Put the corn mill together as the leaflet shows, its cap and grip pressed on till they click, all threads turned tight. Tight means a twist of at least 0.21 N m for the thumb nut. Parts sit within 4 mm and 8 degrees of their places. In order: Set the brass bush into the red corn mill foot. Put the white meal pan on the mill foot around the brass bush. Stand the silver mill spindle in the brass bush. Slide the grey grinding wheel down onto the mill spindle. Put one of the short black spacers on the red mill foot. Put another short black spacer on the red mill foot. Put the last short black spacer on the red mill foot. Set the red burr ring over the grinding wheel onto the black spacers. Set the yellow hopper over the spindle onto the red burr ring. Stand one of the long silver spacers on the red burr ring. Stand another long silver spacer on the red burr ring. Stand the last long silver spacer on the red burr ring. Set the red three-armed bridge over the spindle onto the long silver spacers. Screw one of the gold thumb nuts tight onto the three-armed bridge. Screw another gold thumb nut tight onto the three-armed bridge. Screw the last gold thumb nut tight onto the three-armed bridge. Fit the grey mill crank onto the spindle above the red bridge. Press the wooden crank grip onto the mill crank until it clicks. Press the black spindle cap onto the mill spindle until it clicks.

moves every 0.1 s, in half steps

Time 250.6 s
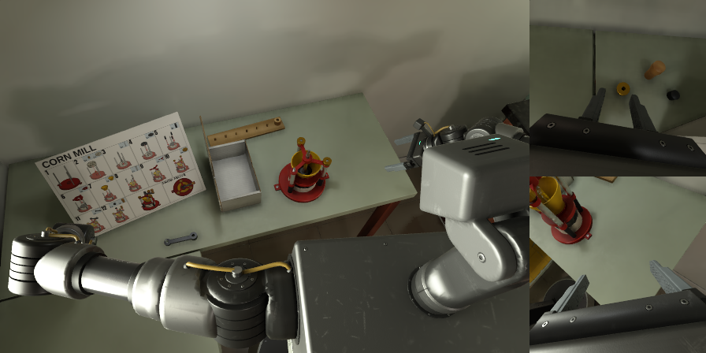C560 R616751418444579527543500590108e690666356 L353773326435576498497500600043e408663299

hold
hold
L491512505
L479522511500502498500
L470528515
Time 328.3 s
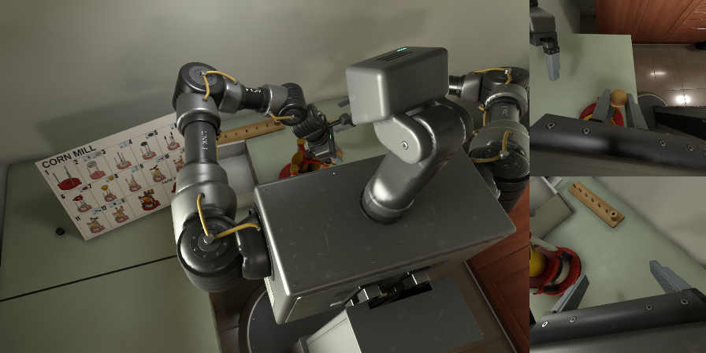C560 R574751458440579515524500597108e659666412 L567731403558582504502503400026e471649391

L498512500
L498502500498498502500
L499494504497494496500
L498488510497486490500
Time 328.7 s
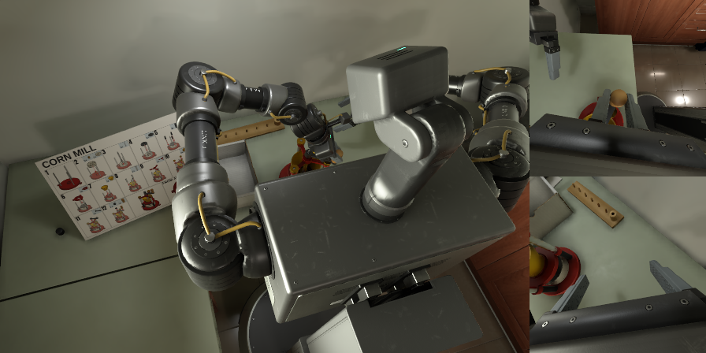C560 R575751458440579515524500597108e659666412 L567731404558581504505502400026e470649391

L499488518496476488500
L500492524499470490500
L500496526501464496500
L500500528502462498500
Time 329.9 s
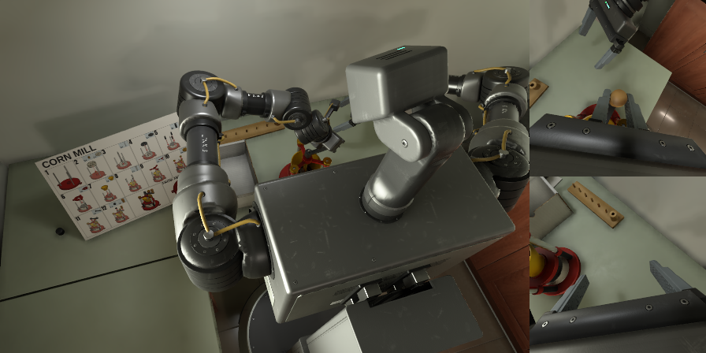C560 R575751458440579515524500597108e659666412 L565729419548578540565500424026e471655390

L498500500502498502500
L503500491500510502500
L506502485500520502500
L506502483498524502500
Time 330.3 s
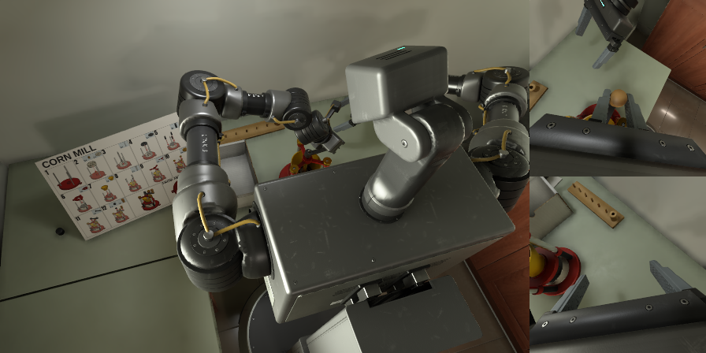C560 R574751458440579515524500597108e659666412 L565730417549578538561501421026e471655390

L506500485498520500500
L504500489500514500500
hold
hold
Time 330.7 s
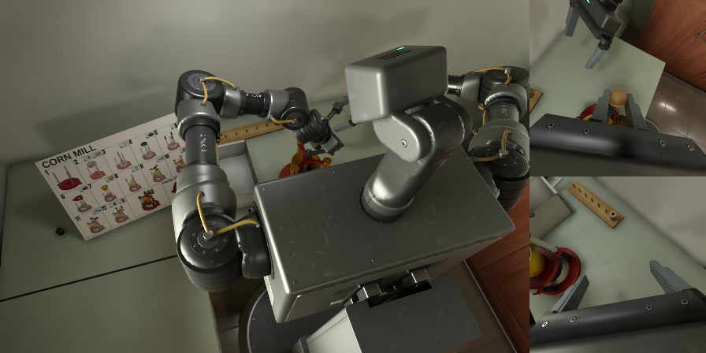C560 R574751458440579515524500597108e659666412 L566730415552579533552501415026e470654390

L500498500
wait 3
L500500498500500500510
L500502498500500500509
hold
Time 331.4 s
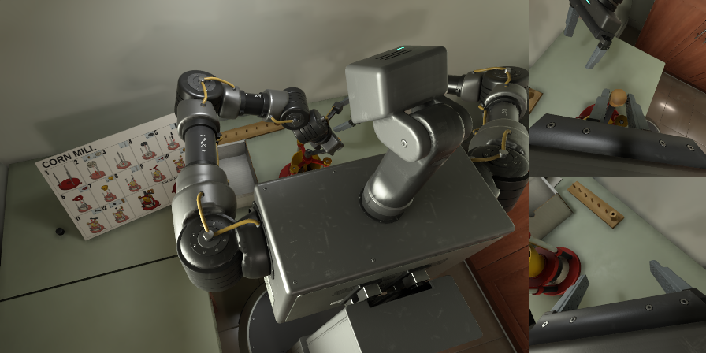C560 R574751458440579515524500597108e659666412 L566730415552579533552501415036e470654390

hold
hold
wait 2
L487474494e488470502
L470448486e469454499
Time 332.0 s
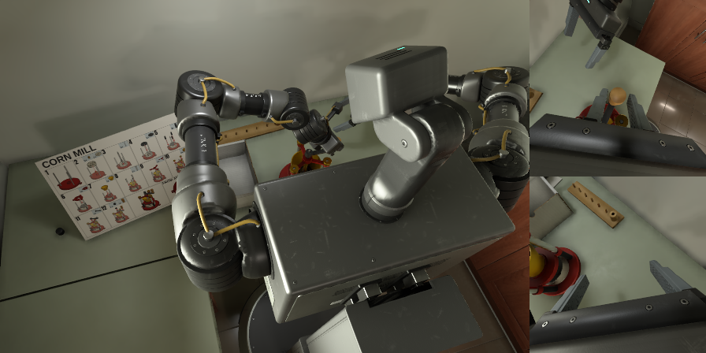C560 R574751458440579515524500597108e659666412 L565729415552579533552501415035e470653390

L443436484e442442492
L422446479
L397456477498498500500
L379460476
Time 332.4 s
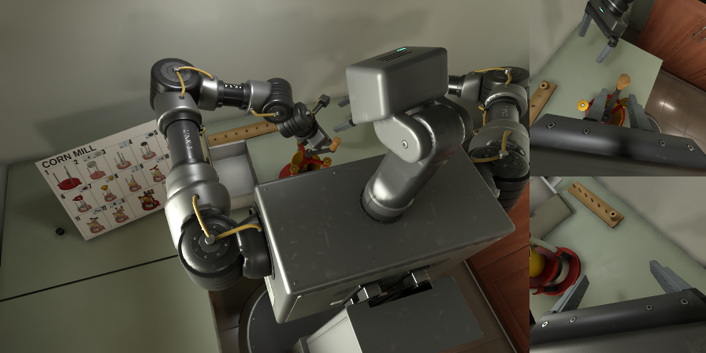C560 R575751458440579515524500597108e659666412 L552718411552579533553501415035e456644387

L365460478498496500500
L359460479498492500500e372458428
L358458481496486503500
L356458483496478503500
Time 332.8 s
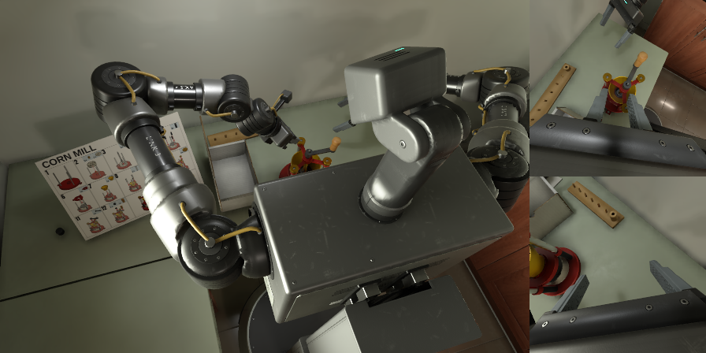C560 R574751458440579515524500597108e659666412 L526710407550579535557500418035e432636375

L352458486495468505500
L353460488493458505500
L351462490491452507500e432444413
L349468488489446508500e440444412
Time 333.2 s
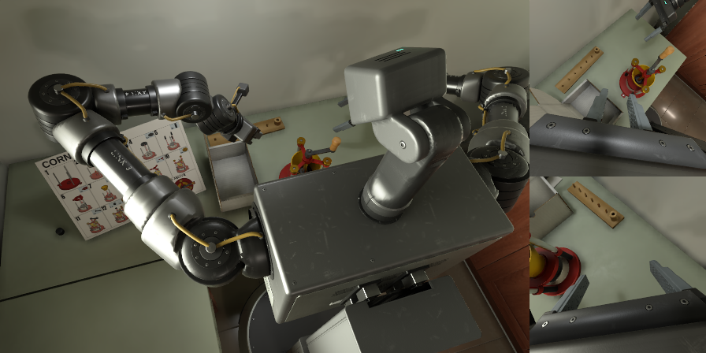C560 R574751458440579515524500597108e659666412 L497702405538582543576499435035e415628357

L350480484489446508500e447464415
L349492478491448505500e446482407
L350510472491454505500e445506405
L349524464492458503500e448518397
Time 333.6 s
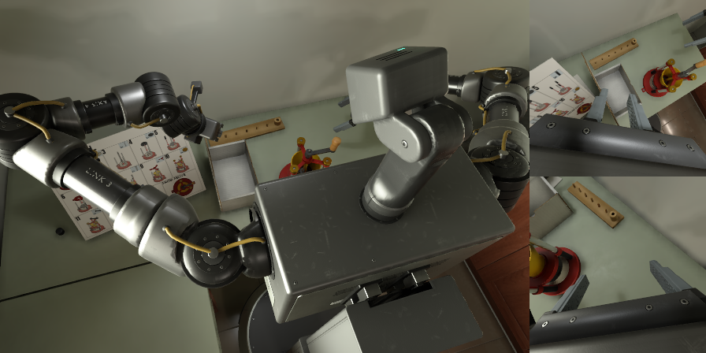C560 R575751458440579515524500597108e659666412 L469700401520586547593499463035e404623339

L354534457492464503500
L359538452494468501500
L361540450494470501500
L361540448494472501500
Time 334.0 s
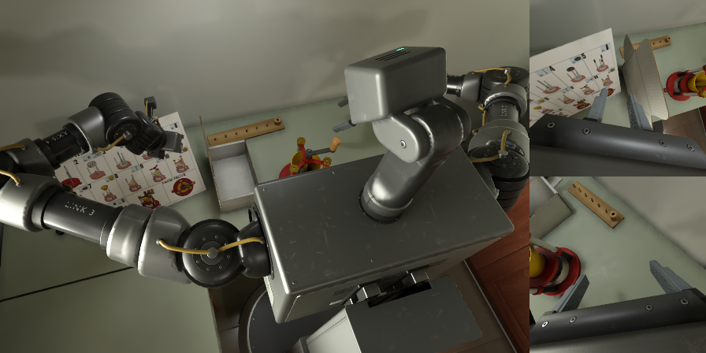C560 R574751458440579515524500597108e659666412 L442707393509588546599498485035e395631317

L363538448494472501500
L365538449494472501500e489530402
L365540449494472501500e496526418
L365538449494472501500e501520425
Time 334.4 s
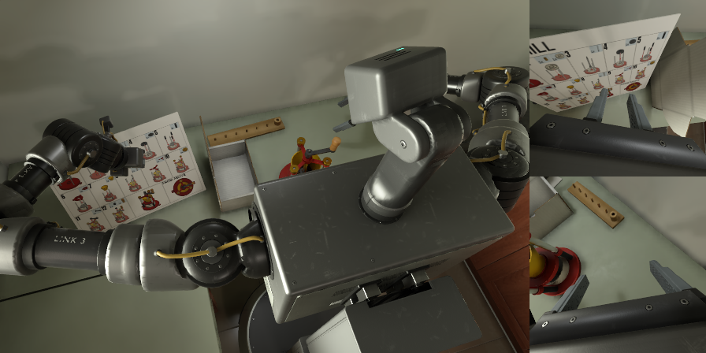C560 R574751458440579515524500597108e659666412 L415715383501590544600498503035e392637298

L365538447494472499500
L365536447494472501500
L363538448494472501500
L365538447494472501503
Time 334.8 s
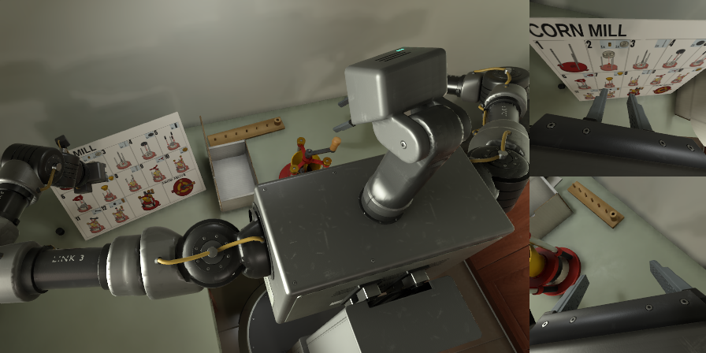C560 R574751458440579515524500597108e659666412 L389722373493592540598498522035e393641287

L365538449494472501500
L367540449494472501500
L371540451494474501500
L375544452494474501500
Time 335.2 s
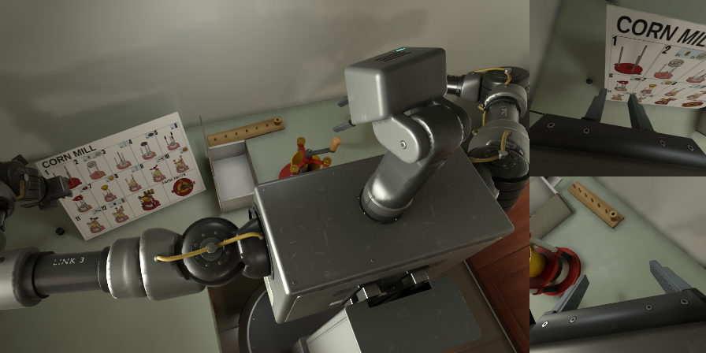C560 R574751458440579515524500597108e659666412 L367729365488593535593498537038e393643286

L395544461496478501500
L421552471496484501500
L447576482498488500500
L466606489498492502500
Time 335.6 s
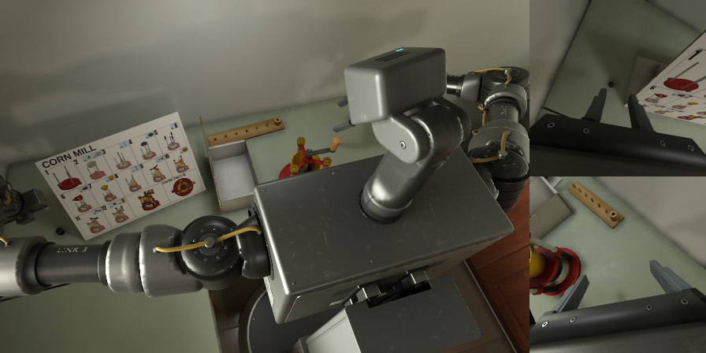C560 R574751458440579515524500597108e659666412 L346740357484594530587499550038e392646293

L483632494
L496640499
L502624502
L505596503
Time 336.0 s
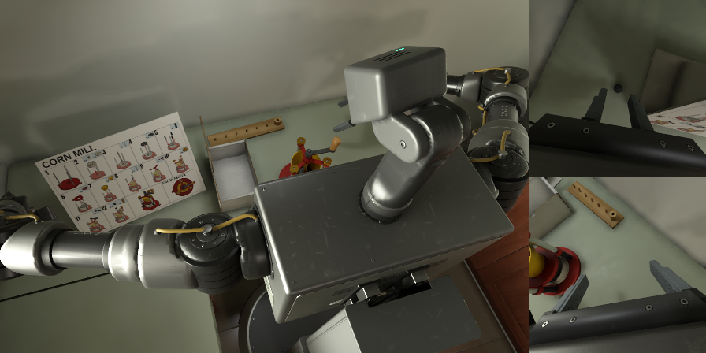C560 R574751458440579515524500597108e659666412 L344765356482594529586500551038e394658305

L507552503
L506522501
hold
hold
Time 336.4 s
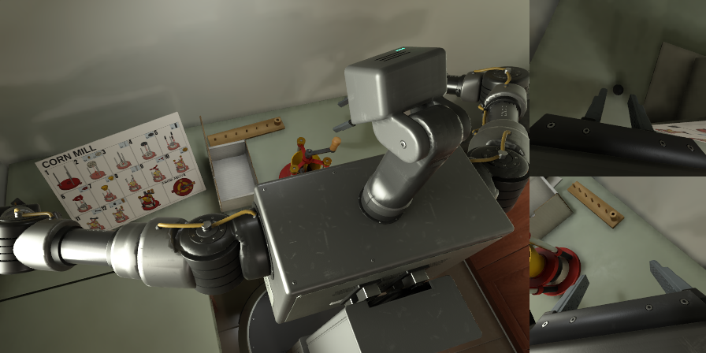C560 R574751458440579515524500597108e659666412 L344772356482594529586500551038e395663308

hold
hold
hold
L499516504
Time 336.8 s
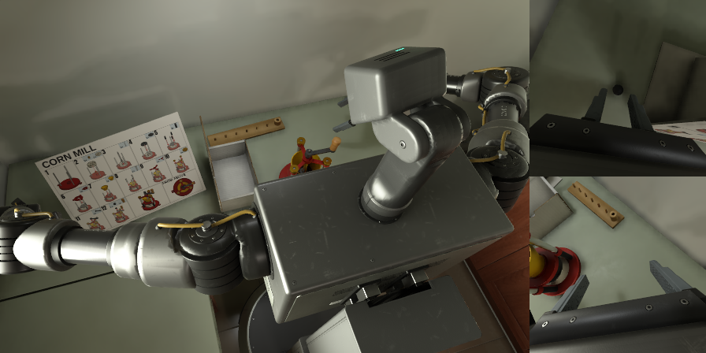C560 R574751458440579515524500597108e659666412 L344772356482594529586500551038e395663308

L497530507
L496536511
L492530513
L494526513
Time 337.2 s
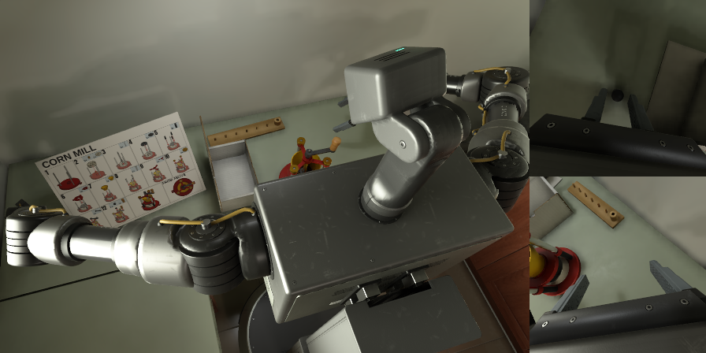C560 R574751458440579515524500597108e659666412 L343778359482594529586500551038e397669313

L497522507
L498514502
hold
hold
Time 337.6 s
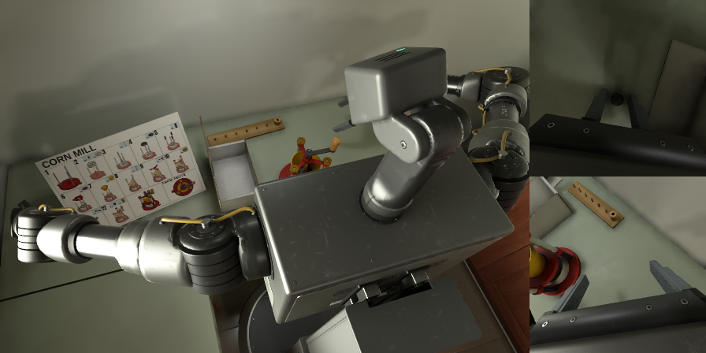C560 R574751458440579515524500597108e659666412 L343781359482594529586500551038e399674316

L500500500500500500472
hold
hold
hold
hold
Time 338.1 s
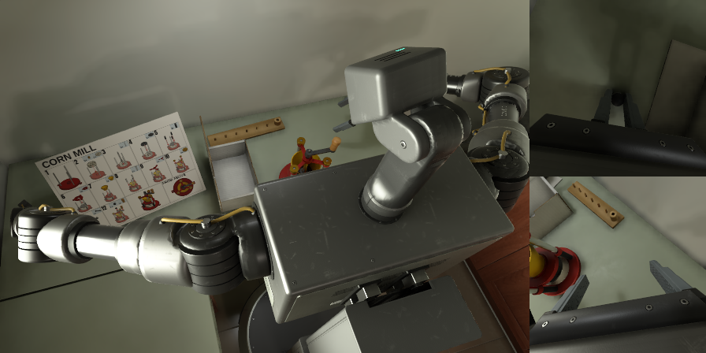C560 R574751458440579515524500597108e659666412 L343781359482594529586500551021e399674316

hold
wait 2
L500470498
L501438496
L506398489
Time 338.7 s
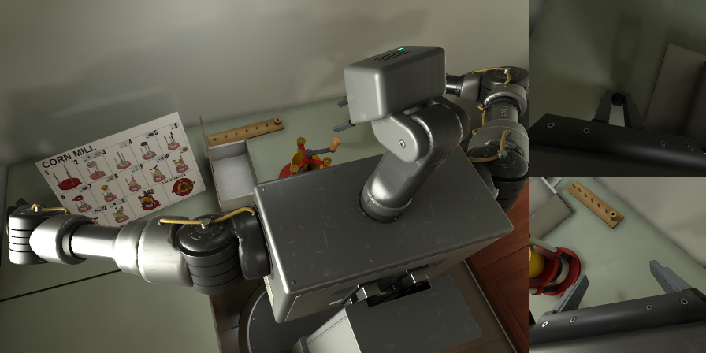C560 R574751458440579515524500597108e659666412 L343776359482594529586501551021e397668313

L516380483
L532372481502504498500
L551382488503510495500
L572400497505516495500
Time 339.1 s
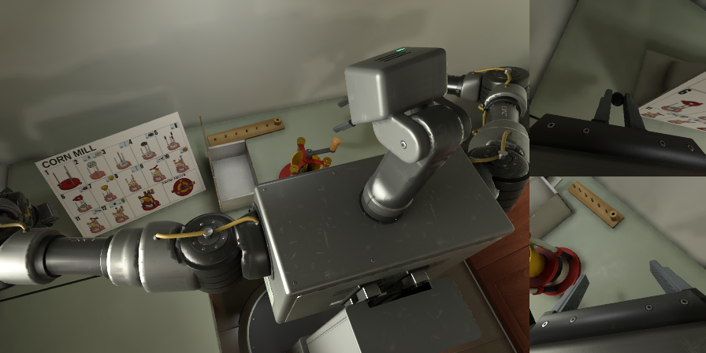C560 R574751458440579515524500597108e659666412 L348753356483594531587499549021e392650296

L588418509507520493500
L608426520509526493500
L622428532511532490500
L629432539511534490500
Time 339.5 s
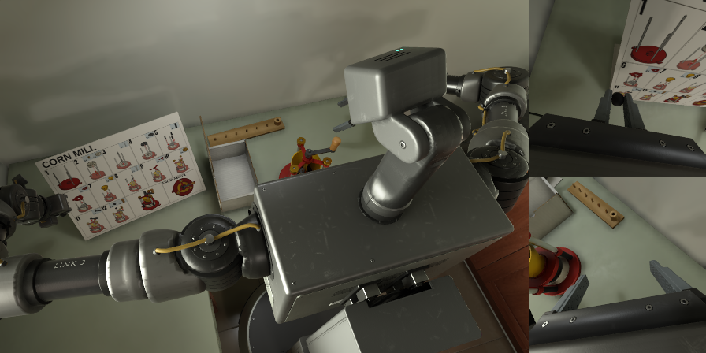C560 R574751458440579515524500597108e659666412 L367738359492592538594494535021e393646281

L634434543513534490500
L636436544513534490500
L636438544513536490500
L634438543513536490500
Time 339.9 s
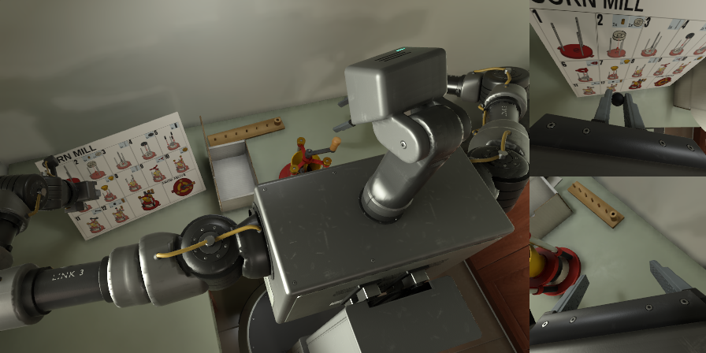C560 R574751458440579515524500597108e659666412 L392726367506589545598487512021e394644277

L636438542513536490500
L635438540513534490500
L636438542513534490500
L638438542513536490500
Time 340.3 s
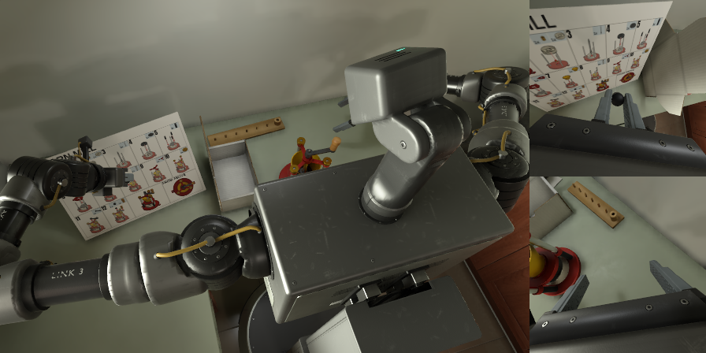C560 R574751458440579515524500597108e659666412 L415715373520585549598482492021e394643280

Re500500500 L638440542513536492500e492484556
L639446540511536494500
L642450541514536496500
L643462539512536498500
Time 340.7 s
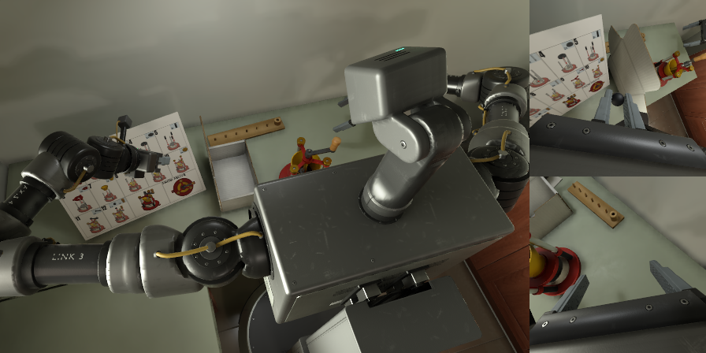C560 R574751458440579515524500597108e659666412 L444703382537579549591480465021e392640293

L644468543512536498500
L644478541512538502500e514476631
L646484543513538504500
L646492541513536506500
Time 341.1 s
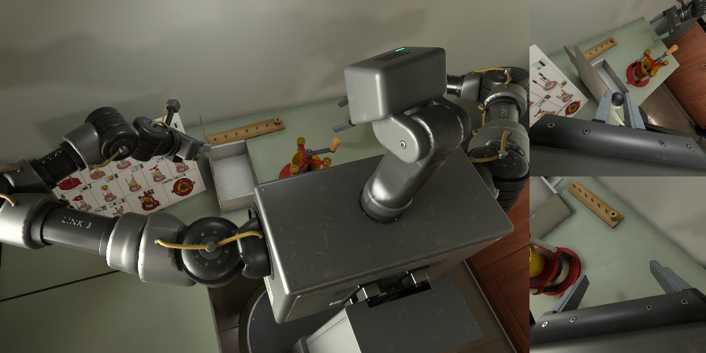C560 R574751458440579515524500597108e659666412 L469699389546576545582484444021e394636317

L650496542513536506500
L646500541511536506500e570488659
L644498541509536509500e588480657
L641502537506536513500e604472652
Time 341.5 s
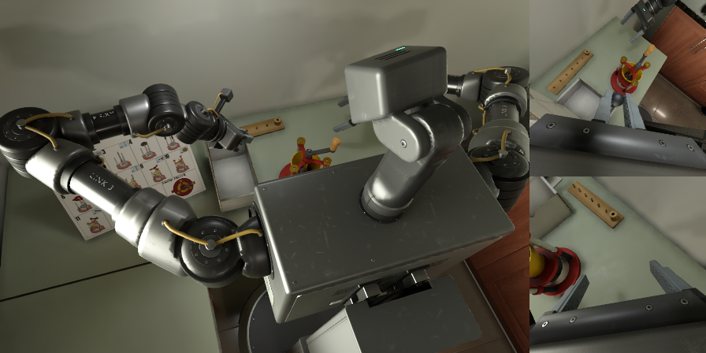C560 R574751458440579515524500597108e659666412 L500698398554575538564493424021e407633348

L639508536503536518500
L633520535498536525500
L626538532492534529500
L613556528489530532500
